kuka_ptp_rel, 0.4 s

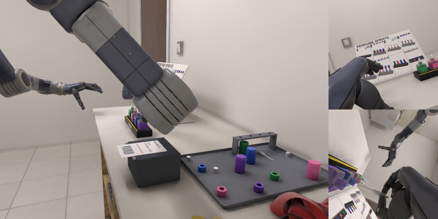R joints 80 45 -107 99 -70 21 30, 527 -120 979, 94 18 -29, -19 98 1, 0, tips 18 35 106, 19 55 108, 7 45 63, -10 43 56, -22 41 51. L joints 16 43 25 35 65 -91 -85, 604 199 929, 16 -73 -66, -57 48 -66, 96, tips 15 12 123, 21 -106 124, 4 -106 125, -13 -107 122, -28 -104 102. Torso joints 656. Base. Camera -263 -584 1149, 89 39 -24, 41 -91 1

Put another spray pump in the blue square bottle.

R: PTP_REL {A1 0.89, A2 -2.24, A3 -0.22, A4 -1.59, A5 0.67, A6 1.23, A7 -3.14}
R: GRIP(0.0)
L: PTP_REL {A1 -0.02, A2 -0.04, A3 0.01, A4 0.10, A5 0.01, A6 -0.03, A7 0.05}
